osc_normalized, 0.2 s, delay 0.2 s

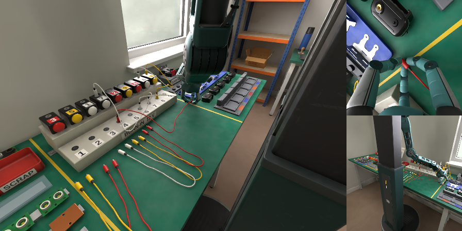R 307 -352 19, 8 -30 -95, -26 91 -31, 13, tips 0 -15 151, 13 7 152, -12 7 152. Base. Camera -50 304 442, 48 -66 -58, -80 -60 2

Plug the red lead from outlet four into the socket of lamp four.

[0.005, -0.007, 0.019, 0.164, 0.041, -0.003, 1.00, 0.000, 0.000, 0.000, 0.000, 0.000, 0.000, 0.000, 0.000, 0.000, 0.000, 0.000, 0.000]
